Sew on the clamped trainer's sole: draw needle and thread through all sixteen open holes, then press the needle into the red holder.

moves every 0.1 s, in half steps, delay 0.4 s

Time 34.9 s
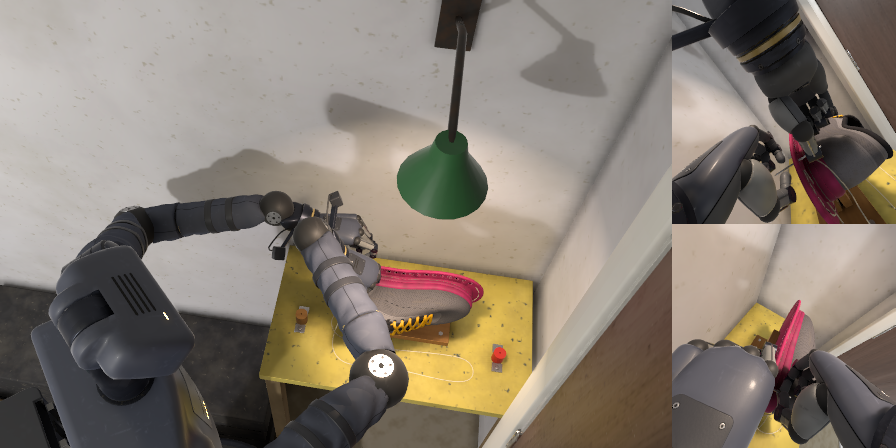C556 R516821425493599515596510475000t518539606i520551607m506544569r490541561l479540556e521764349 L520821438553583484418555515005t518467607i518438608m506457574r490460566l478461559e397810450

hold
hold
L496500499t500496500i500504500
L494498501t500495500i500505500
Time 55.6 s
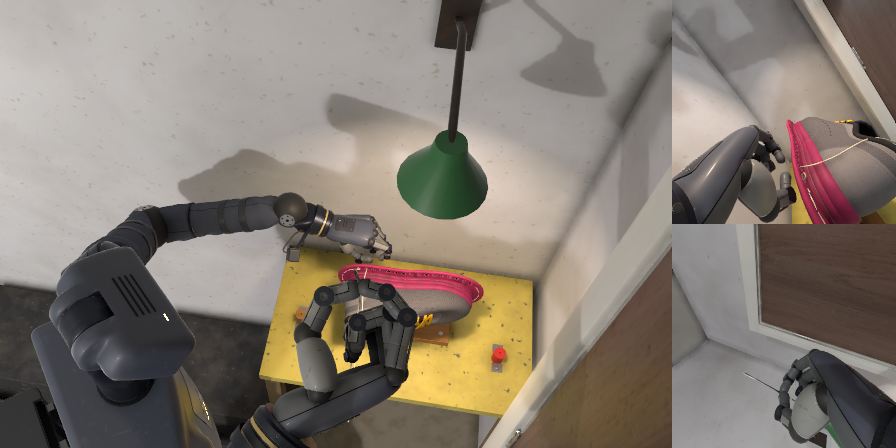C556 R508628320506460591600497492000t517539606i520551608m507545563r490543557l478541552e528712267 L527820437553583485418555514005t517467607i518438608m507457574r490460566l479461560e405810451

R506586552474500505500
R506588552472500504500
R506588552472500504500
R506586552474500505500e511516506
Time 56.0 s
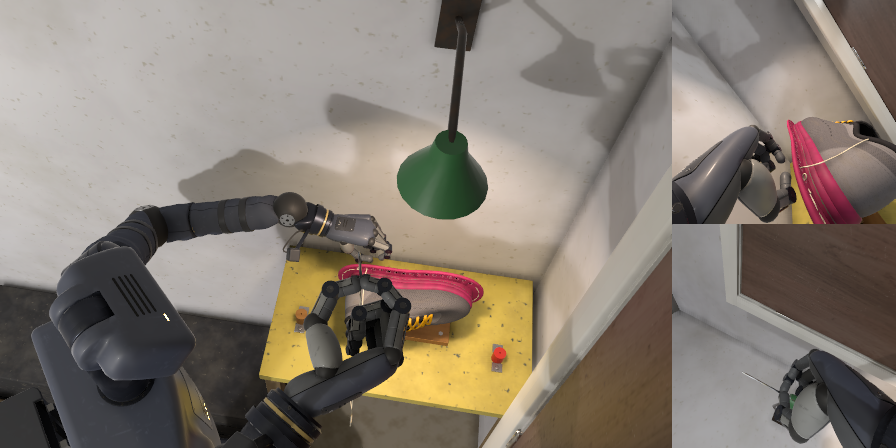C556 R509648332506478597600499493000t517539606i520551608m507545563r490543557l478541552e532718268 L527820437553583485418555514005t517467607i518438608m507457574r490460566l479461560e405810451

R505586554474500505500e502510487
R506586552474500505500e502508494
R504586551474500505500e509510512
R506588552474500505500
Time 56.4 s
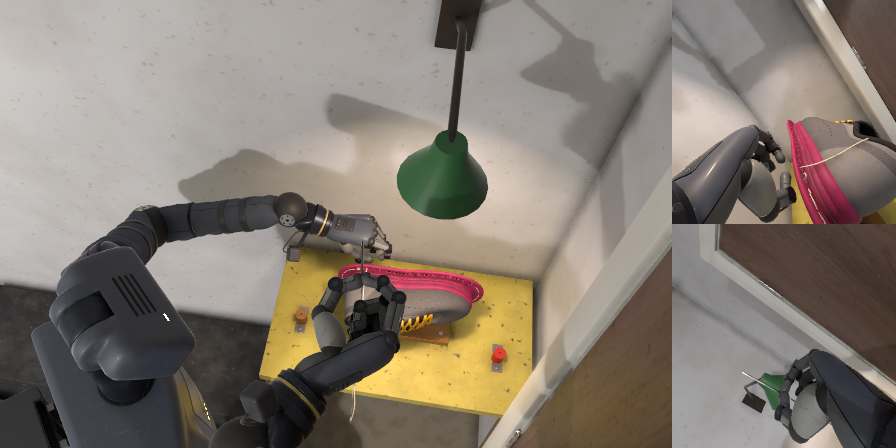C556 R511668344507498600600501493000t517539606i520551608m507545563r490543557l478541552e535722270 L527820437553583485418555514005t517467607i518438608m507457574r490460566l479461560e405810451

R506588555474500505500
R506586555473498502500
R507586553473500502500
R506586552474500505500e510508537
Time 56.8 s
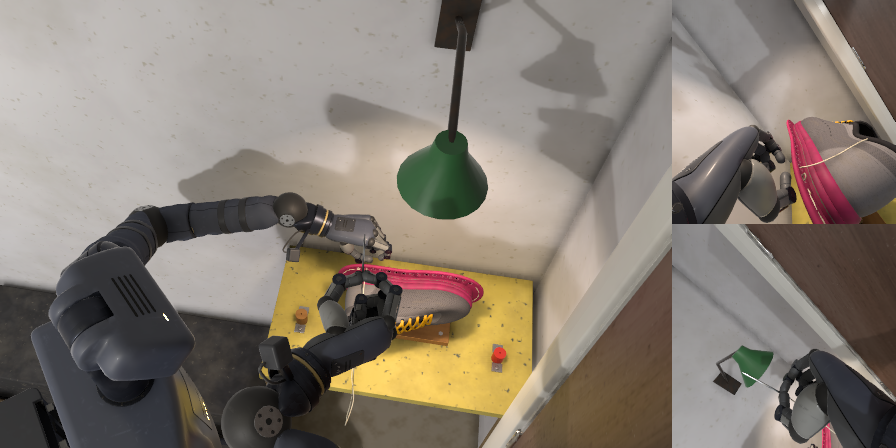C556 R512688355507518598600503493000t517539606i520551608m507545563r490543557l478541552e536724271 L527820437553583485418555514005t517467607i518438608m507457574r490460566l479461560e405810451

R505588554474500505500e504496525
R506588555474500505500e503496530
R506586555475500504500e506504545
R506588555475500504500e509514554
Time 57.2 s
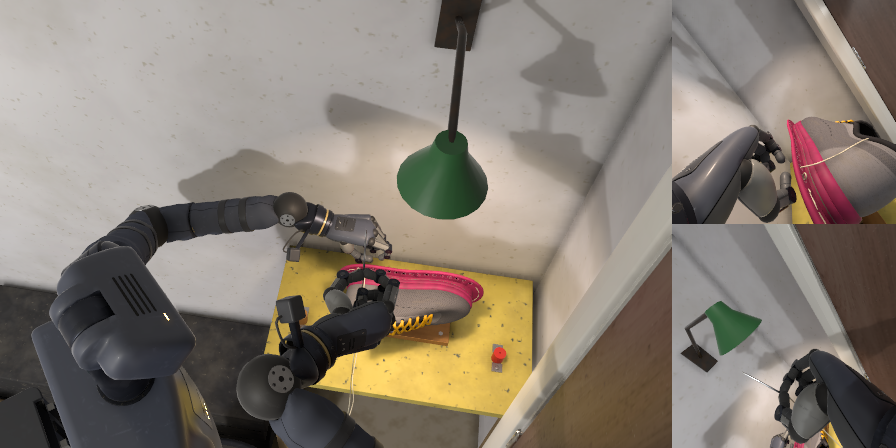C556 R513708367506537593600504492000t517539606i520551608m507545563r490543557l478541552e539727280 L527820437553583485418555514005t517467607i518438608m507457574r490460566l479461560e405810451

R506588555474500505500e507516558
R507588553474500505500e505520559
R505590549474500505500e504522558
R505592544474500505500e502522554
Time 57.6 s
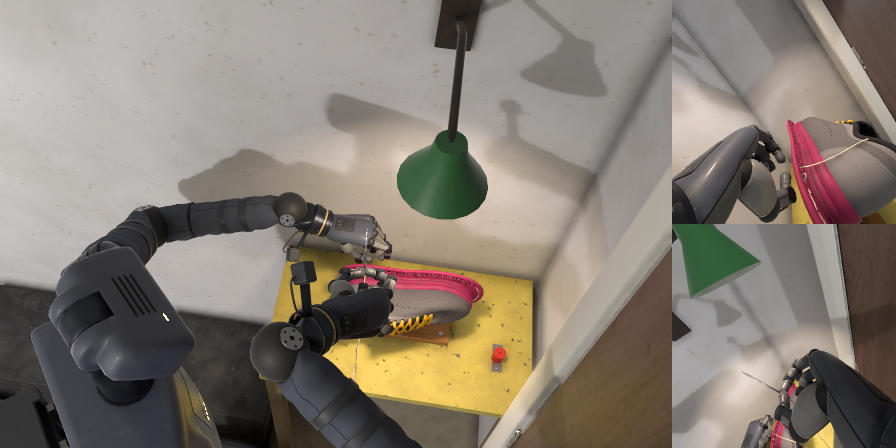C556 R514728378504554584599506491000t517539606i520551608m507545563r490543557l478541552e540728289 L527820437553583485418555514005t517467607i518438608m507457574r490460566l479461560e405810451

R504596538472500504500
R503598532472500504500
R501600526472500504500
R500600520471500506500e498532543
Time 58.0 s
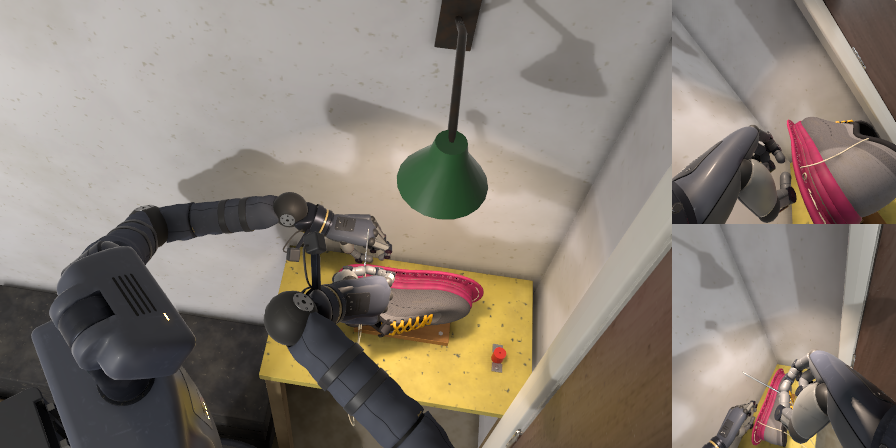C556 R516748389502570571599508490000t517539606i520551608m507545563r490543557l478541552e541732301 L527820437553583485418555514005t517467607i518438608m507457574r490460566l479461560e405810451

R501602516471500506500e494530541
R501602516471500506500e494534541
R501602518472500504500e492538544
R503602522472500504500e489538544
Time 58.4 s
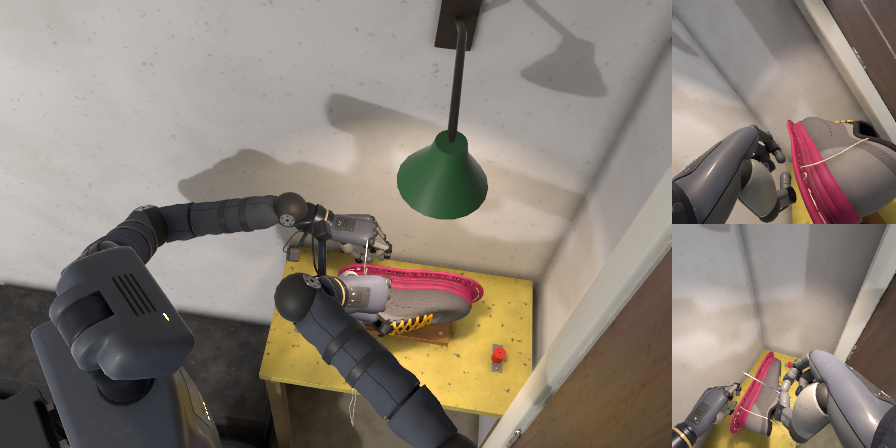C556 R516771395499584555599509488000t517539606i520551608m507545563r490543557l478541552e541740312 L527820437553583485418555514005t517467607i518438608m507457574r490460566l479461560e405810451

R508600529472502504500
R514594535474502505500i502488491r500500499
R517586540478500503500
R519574542482498504500
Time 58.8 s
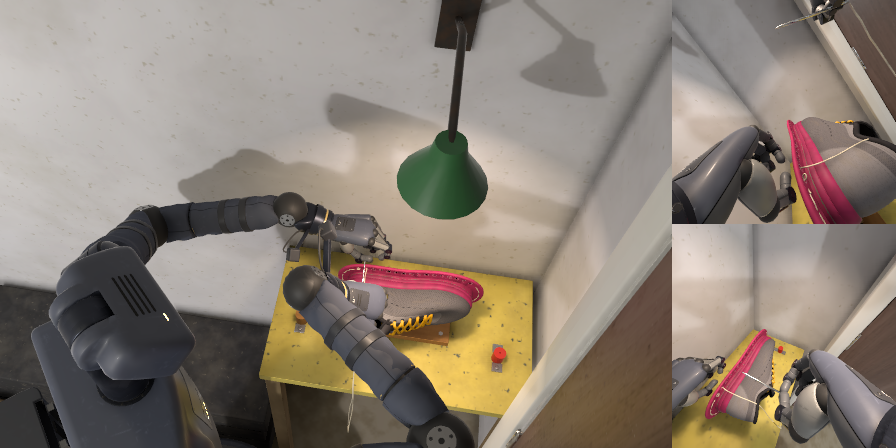C556 R516794399496594535599510486000t517539606i520551608m507545563r490543557l478541552e539748321 L527820437553583485418555514005t517467607i518438608m507457574r490460566l479461560e405810451

R516552535488500503500
R512532524492500501500
R506514512e491498516
Re498496503
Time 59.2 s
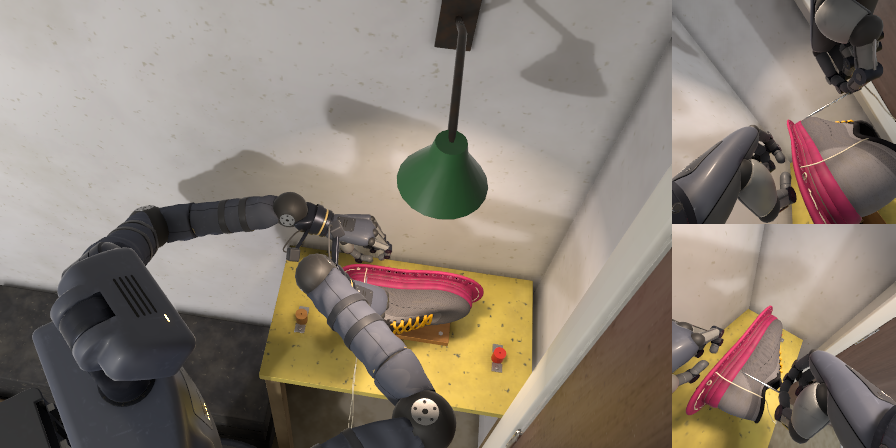C556 R519814406493598517598510484000t517539606i520551608m507545563r490543556l478541551e534757332 L527820437553584485418555514005t517467607i518438608m507457574r490460566l479461560e405811451

hold
R501500498
hold
hold
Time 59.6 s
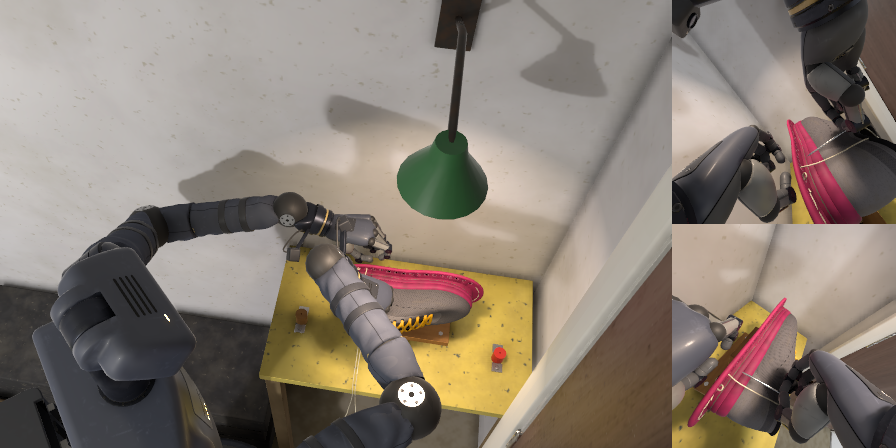C556 R521820410491599511598510484000t517539606i520551608m507545563r490543556l478541551e532758336 L527820437553583485418555514005t517467607i518438608m507457574r490460566l479461560e405810451

hold
hold
hold
hold
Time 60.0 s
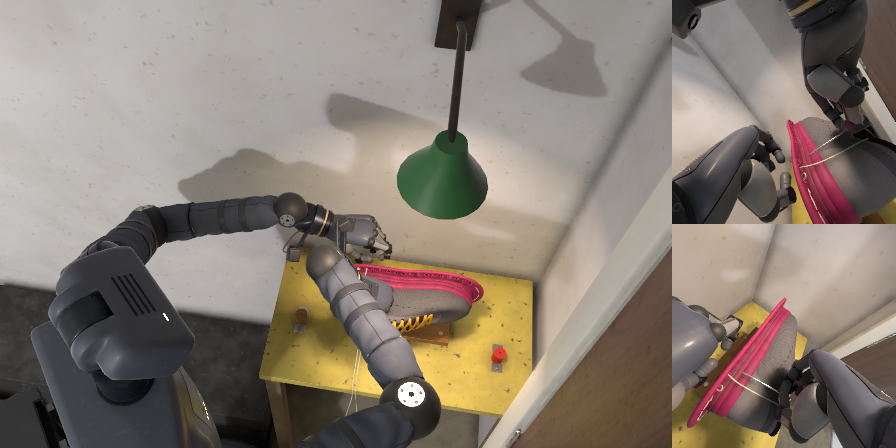C556 R522820410492599511598510484000t517539606i520551608m507545563r490543556l478541551e532758336 L527820437553583485418555514005t517467607i518438608m507457574r490460566l479461560e405810451

hold
hold
hold
hold
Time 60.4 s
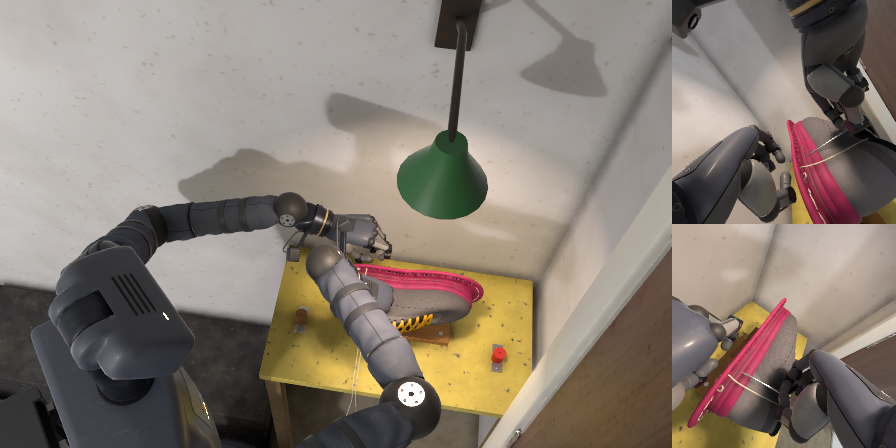C556 R522820410492599512598510484000t517539606i520551608m507545563r490543556l478541551e532758336 L527820437553583485418555514005t517467607i518438608m507457574r490460566l479461560e405810451

hold
hold
hold
hold
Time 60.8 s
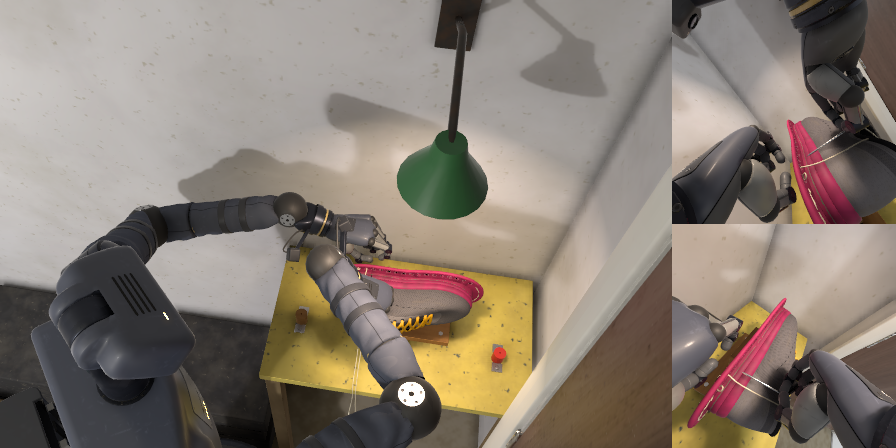C556 R522820410492599512598510484000t517539606i520551608m507545563r490543556l478541551e532758336 L527820437553583485418555514005t517467607i518438608m507457574r490460566l479461560e405810451

hold
hold
R501500506500506500500
R502500511500510500500
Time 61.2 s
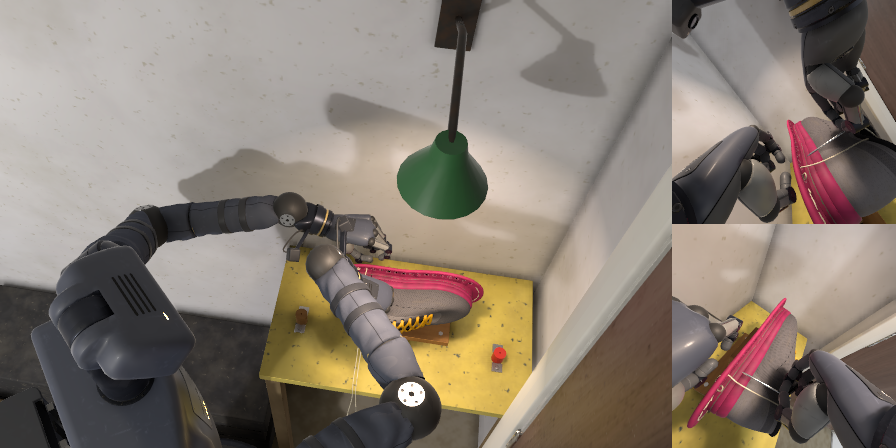C556 R522820410492599512598510484000t517539606i520551608m507545563r490543556l478541551e532758336 L527820437553583485418555514005t517467607i518438608m507457574r490460566l479461560e405810451

R502500514500508500500
R502498514
R502498514
R502500514e493510510
R503500520e489520514
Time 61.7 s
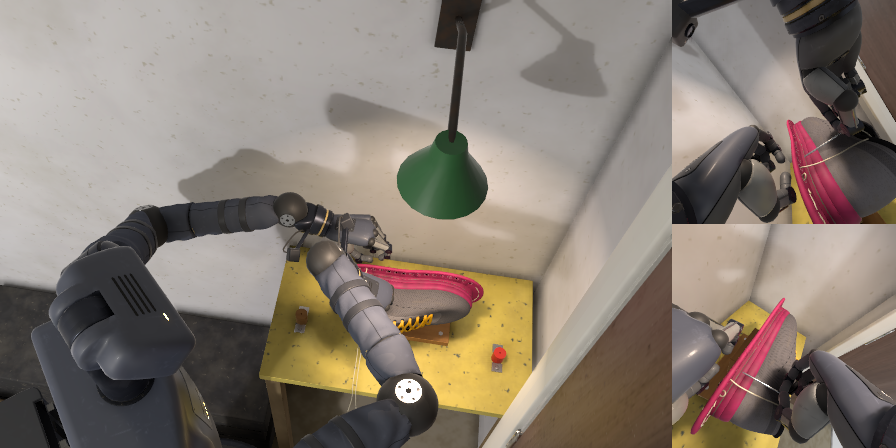C556 R522820412492599512597510479000t517539606i520551608m507545563r490543556l478541551e530759338 L527820437553583485418555514005t517467607i518438608m507457574r490460566l479461560e405810451

R505500526e486516519
R506500535
R505500536t502511494i502489492
R506500529t502509495i502491493
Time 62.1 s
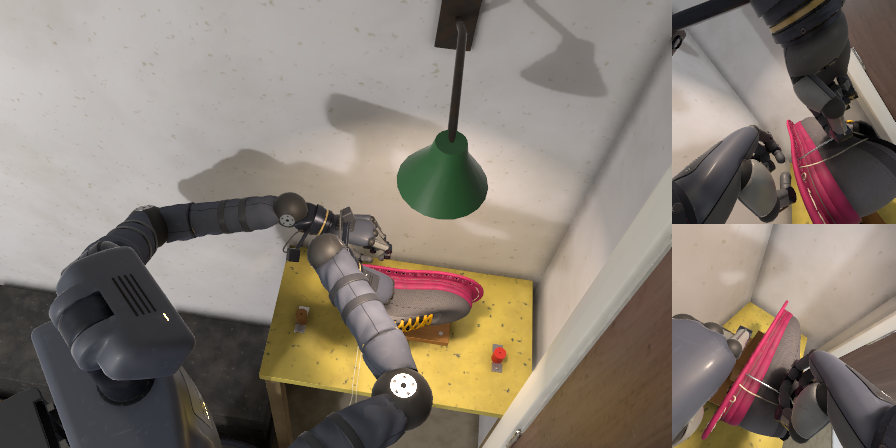C556 R522820416492599512597510478000t517539606i520551608m507545563r490543556l478541551e529761340 L527820437553584485418555514005t517467607i518438608m507457574r490460566l479461560e405810451

R503500520
R500500510i502490493m500500501r500500501
R500500503t502510494
hold
